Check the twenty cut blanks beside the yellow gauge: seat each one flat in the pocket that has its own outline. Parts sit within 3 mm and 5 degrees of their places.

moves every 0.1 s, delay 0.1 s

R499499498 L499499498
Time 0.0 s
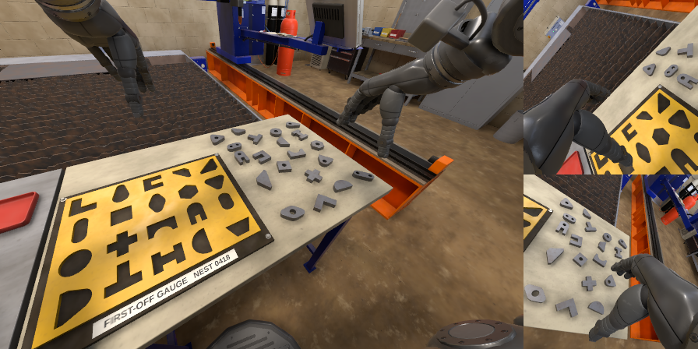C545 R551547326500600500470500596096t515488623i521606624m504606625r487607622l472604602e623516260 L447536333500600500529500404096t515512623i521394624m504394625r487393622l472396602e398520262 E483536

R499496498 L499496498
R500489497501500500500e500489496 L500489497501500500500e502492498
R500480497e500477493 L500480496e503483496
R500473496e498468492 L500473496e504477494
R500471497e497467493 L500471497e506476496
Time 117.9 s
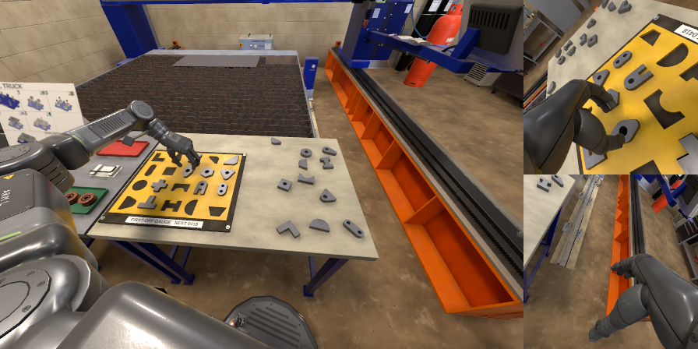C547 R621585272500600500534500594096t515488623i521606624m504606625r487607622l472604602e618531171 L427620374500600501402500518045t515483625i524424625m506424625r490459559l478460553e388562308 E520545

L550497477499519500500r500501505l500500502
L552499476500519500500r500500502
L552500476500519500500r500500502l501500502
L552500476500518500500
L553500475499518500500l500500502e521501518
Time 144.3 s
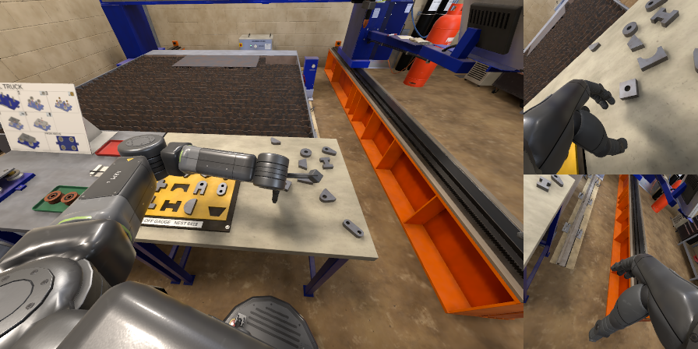C547 R621585272500600500534500594096t515488623i521606624m504606625r487607622l472604602e618531171 L512619340499600500490500401060t516491625i524416625m507416625r490460566l478461560e429573331 E520545

L551499477500518499500e542502504
L550499478500517499500e542501502
L550499478500517499500e542500500
L550499477500517499500e543500497
L550499478500517500500e542499495
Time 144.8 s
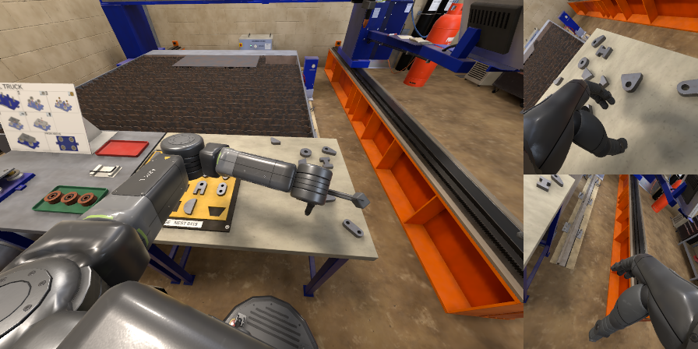C547 R621585272500600500534500594096t515488623i521606624m504606625r487607622l472604602e618531171 L539619327500600500459500409060t516491625i524416625m507416625r490460566l478461560e452574332 E520545

L549499478500517500500e540499493
L545499480500517499500e535499493
L540500482500517499500e529499493
L532504486500517499500e521501494
L524506489500515499500e514502495
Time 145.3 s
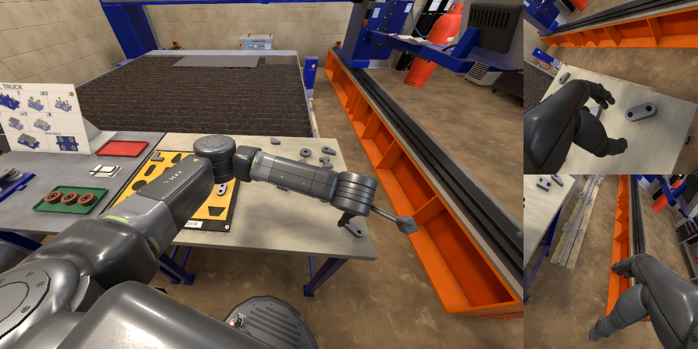C547 R621585272500600500534500594096t515488623i521606624m504606625r487607622l472604602e617531171 L563619317499600500433500426060t516491625i524416625m507416625r490460566l478461560e471573329 E520545

L515510493500512499500
L510511496500510499500
L505510498499507499500
L502508499
L500505500500501500500
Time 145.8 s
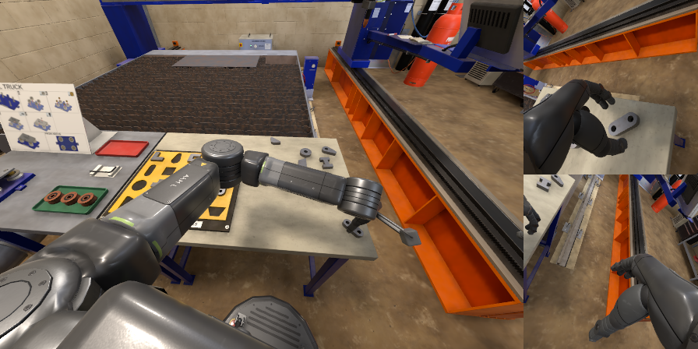C547 R621585272500600500534500594096t515488623i521606624m504606625r487607622l472604602e617531171 L570624314500600500421500439060t516491625i524416625m507416625r490460566l478461560e475575327 E520545

hold
hold
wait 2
L498499500
L497499501
hold
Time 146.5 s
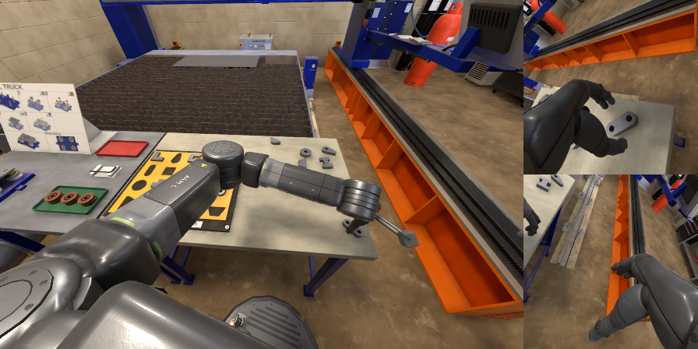C547 R621585272500600500534500594096t515488623i521606624m504606625r487607622l472604602e617531171 L570625314500600500420500440060t516491625i524416625m507416625r490460566l478461560e475576327 E520545

hold
hold
L499507499t499495500i500506500m500505500
L499514499t499489500i500511500m500511500
L499514500t500497500i500502500m500502500
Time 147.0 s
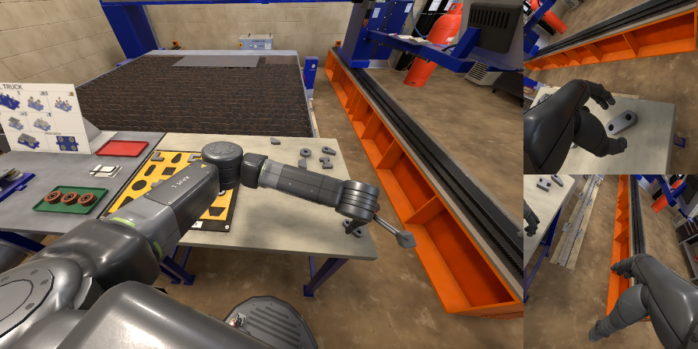C547 R621585272500600500534500594096t515488623i521606624m504606625r487607622l472604602e617531171 L569627314500600500420500440055t515488625i524419625m507418625r490460566l478461560e475576327 E520545

L499509501t501492499i500503499m500504499r500500498l501499498
L499504500500500499500t500498500i500504500m500503500r500501500l501500500
Lt500496500i500505500r500500501
Lt500501500i500500501m500500501r500500501l500500501
Lt500493499i500502500m500502500r500499499l500500499
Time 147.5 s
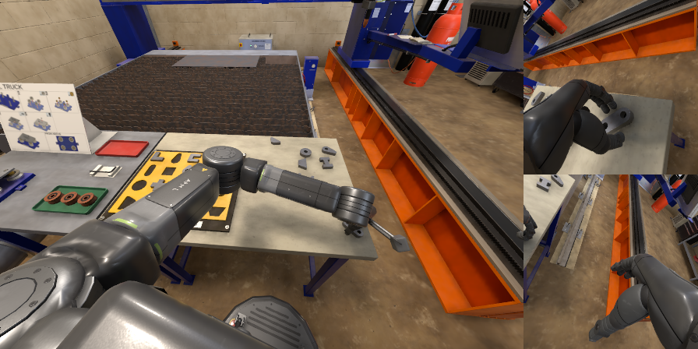C547 R621585272500600500534500594096t515488623i521606624m504606625r487607622l472604602e617531171 L569631314500600500420500440040t515481624i524426625m507426625r490460566l479461560e474579326 E520545

Lt500499500i500501500r500499500l499500500
Lt500496500i500506500m500505500r500500501l500500501
Lt500497500i500505500m500505500r500500501l500500501
Li500505500m500505500
Lt500497500i500506500m500505500
Lt500497500i500505500m500505500
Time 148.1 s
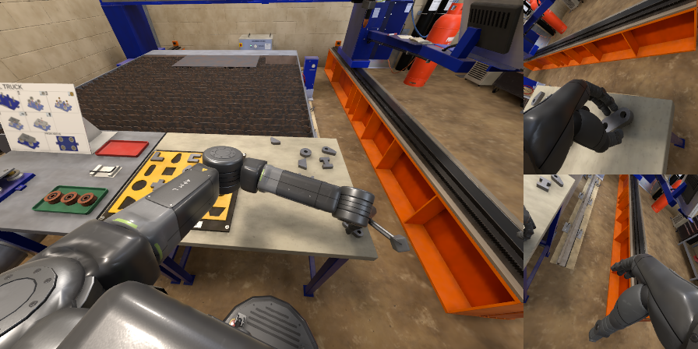C547 R621585272500600500534500594096t515488623i521606624m504606625r487607622l472604602e617531171 L569631314500600500420500440029t515475624i524432625m507431625r490460566l478461560e474579326 E520545

Lt500497500i500506500m500505500
Lt499500500i500500499m500505500
Lt500496499i499503499m500502499r500500499l500500499
Lt501489497i499505498m499503498r500500497l501500497
Lt501483496i499508498m499506497
L500497500t501485496r500500497l501499497
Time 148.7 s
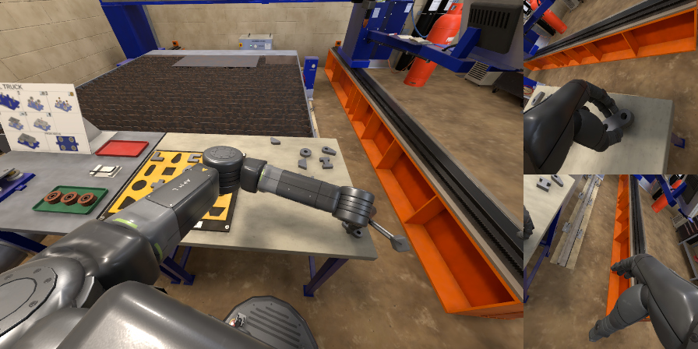C547 R621585272500600500534500594096t515488623i521606624m504606625r487607622l472604602e617531171 L569631314500600500420500440023t515474624i523436625m507436625r490459565l478461559e474579326 E520545

L500492500i499508498r500500497l501500497
L497485501500498500500m500507497r500500497l501500498
L493478503500494500500r500500497l500500498e500487503
L484476506500489500500r500500497l500500498e495486505
L473477509500485500500e487489507
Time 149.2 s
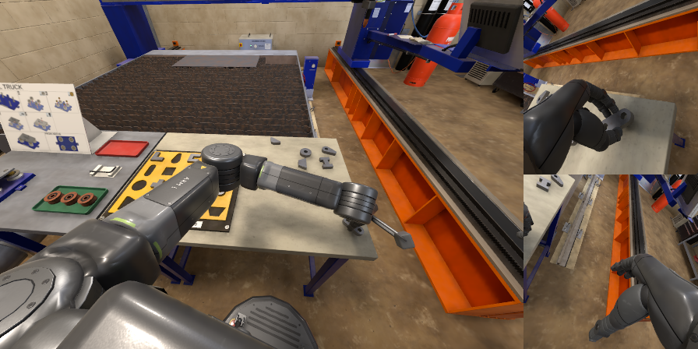C547 R621585272500600500534500594096t515488623i521606624m504606625r487607622l472604602e617531171 L568626314500600500423500437021t515472624i524436625m506436625r490460561l479461555e474577327 E520545

L461484513500483500500r500499497l500499498e478494508
L453490517500483500500e469497509
L448495519500483501500e464499508
L446498519500482501500r499499499l500499499e462501506
L447499518500482501500e461500504
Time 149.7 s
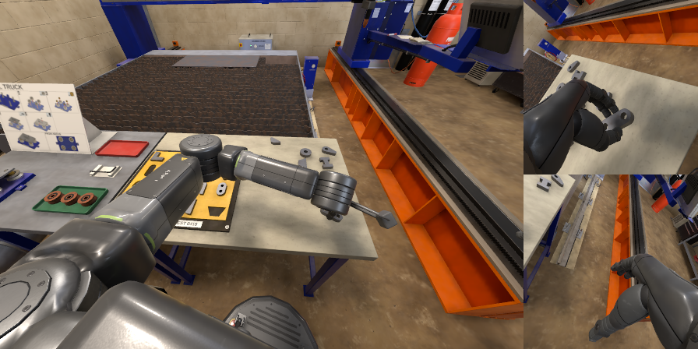C547 R621585272500600500534500594096t515488623i521606624m504606625r487607622l472604602e617531171 L549619321500600500444500417021t515472624i524436625m506436625r490459557l479460552e461574331 E520545

L447500518500483501500e461502501
L447499518500483500500r500499499l500499499e459500499
L446499519500482500500e457498498
L447499519499482501500
L447500518499483501500
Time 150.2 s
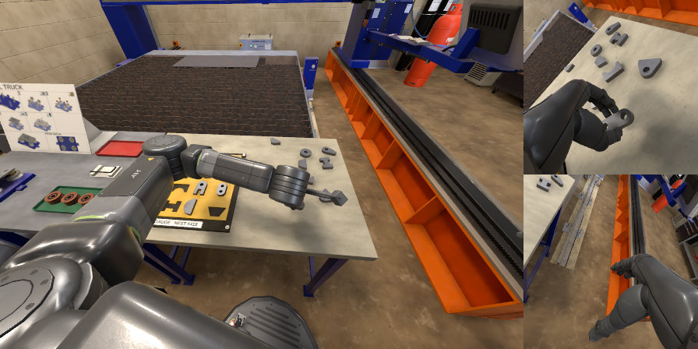C547 R621586272500600500534500594096t515488623i521606624m504606625r487607622l472604602e618531171 L521619331501600501473501404021t515472624i524436625m506436625r490458556l478458551e439574332 E520545

L447500518500483501500
L447499519500482500500e457495488
L447499519500482500500e458493486
L448499518500483500500e460493484
L447500518500483501500e461493482
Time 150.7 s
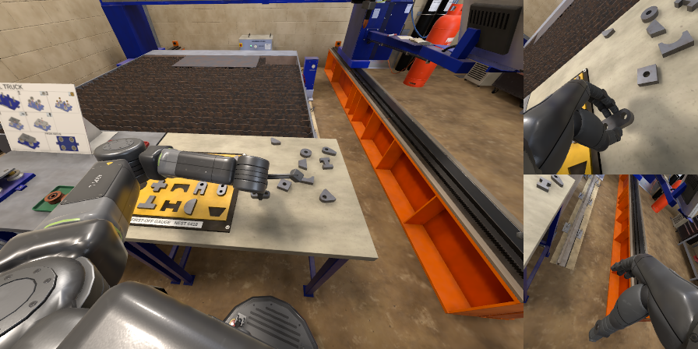C547 R621586272500600500534500594096t515488623i521606624m504606625r487607622l472604602e618531171 L494619340501600500504500400021t515472624i524436625m506436625r490457556l478458551e417573326 E520545

L447499519500483501500e462492480
L448499519500483500500e465492478
L448499518500483500500e467492477
L448499518500483501500e471491478
L448499518500483501500e474491478
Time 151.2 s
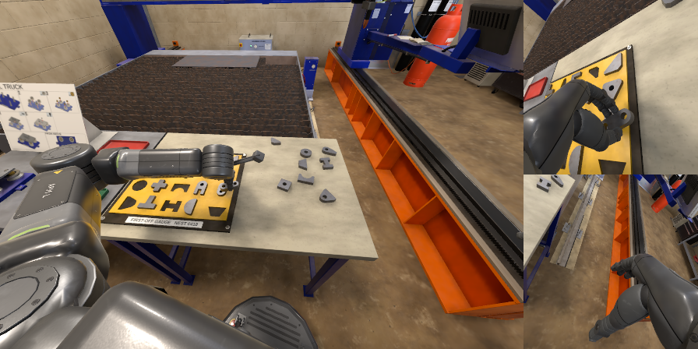C547 R621586272500600500534500594096t515488623i521606624m504606625r487607622l472604602e618531171 L467619350501600500535500406021t515472624i524436625m506436625r490457556l478458551e397569315 E520545

L448499519500482500500e476491478
L448499519500482500500
L447499519500483500500
L447499518500483500500
L449499518500483501500
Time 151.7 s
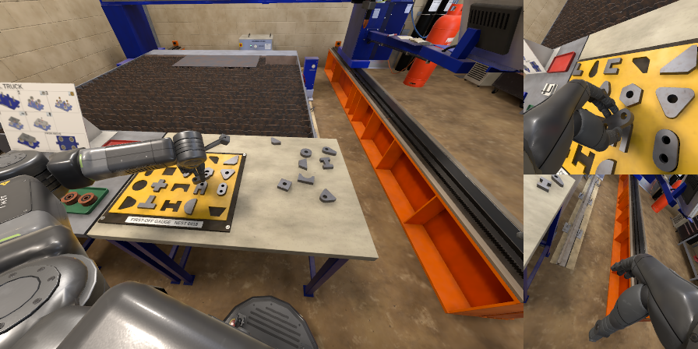C547 R621585272500600500534500594096t515488623i521606624m504606625r487607622l472604602e618531171 L440619359500600500562500422021t515472624i524436625m506436625r490457556l478458551e385564304 E520545

L448499519500482501500
L449499519500483500500
L448499519500483500500
L448499518500483501500
L448499518501482501500
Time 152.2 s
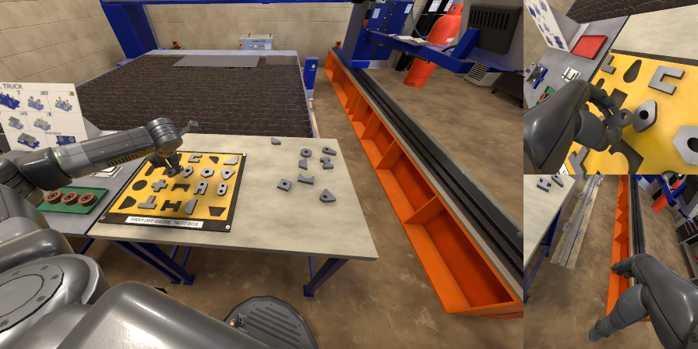C547 R621585272500600500534500594096t515488623i521606624m504606625r487607622l472604602e618531171 L413619369501600499583499444021t515472624i524436625m506436625r490457556l478458551e380562297 E520545

L452500517501482501500
L456502516500483501500
L465504513500484500500e505499508
L472507511501484500500
L480508508501486501500i499509497m500506498r500499500
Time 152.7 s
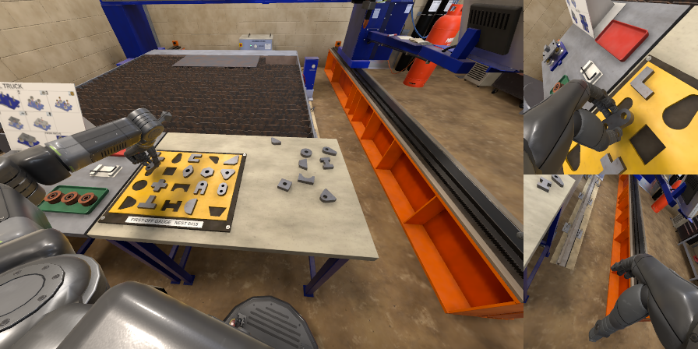C547 R621585272500600500534500594096t515488623i521606624m504606625r487607622l472604602e618531171 L389620377501600499596499473021t515472624i524436625m506436625r490457556l478458551e381562298 E520545

L486510505500489501500
L492510503500492501500
L496511502500495500500t500495499i500503500m500503499
L499508501500498500500t500497500i500501501m500503500
Lt499510504i501494503m500498502r500503510l501503509
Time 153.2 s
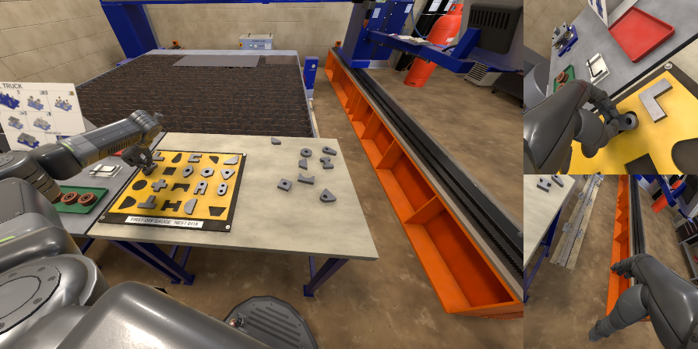C547 R621585272500600500534500594096t515488623i521606624m504606625r487607622l472604602e618531171 L381625379500600500600500491001t516459620i523445623m506442623r490457556l478458551e384564302 E520545

L502502500t499506504i501497503m500500503
Lt499504503i501498502m500501502
Lt499500502i501501501m500503501
Lt499498501i500503501m500504501
Lt499497501m500500501
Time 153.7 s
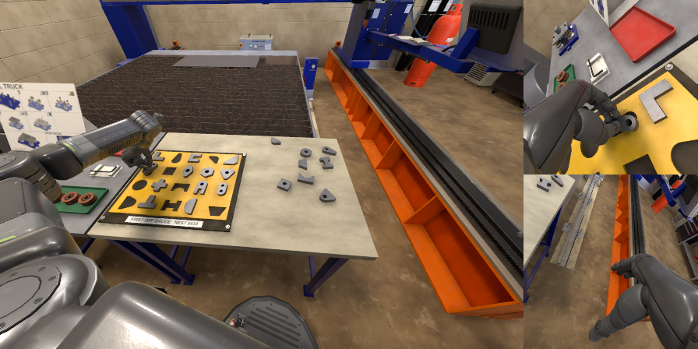C547 R621585272500600500534500594096t515488623i521606624m504606625r487607622l472604602e618531171 L381625380500600501600500492002t516462624i524445625m506444625r490460566l479461559e384564303 E520545

Lt499496500i500504500m500499500
Lt500496499i500502499m500503499
Lt500491496i499504498m500506497r500500498l500500498
Lt501485494i498507497m499510496r500500497
Lt501485494i498507497r500500497l501500497
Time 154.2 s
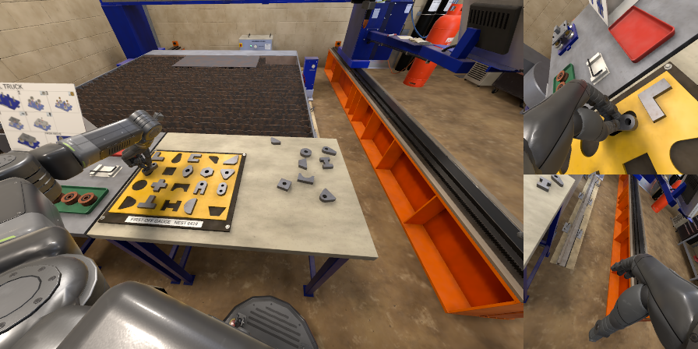C547 R621585272500600500534500594096t515488623i521606624m504606625r487607622l472604602e618531171 L381625380501600501600500491000t515459624i524449625m506447625r490460565l479461559e384564303 E520545

Lr500500497
L499502500t502490496i499504499m500503499
L499497500t501503500i501493501m501492501r500500501l500500501
L499490500499502500500t500517501i502481502m500485501
L500481501500506500500t500522501i502477501m500481501r500500502l500500503
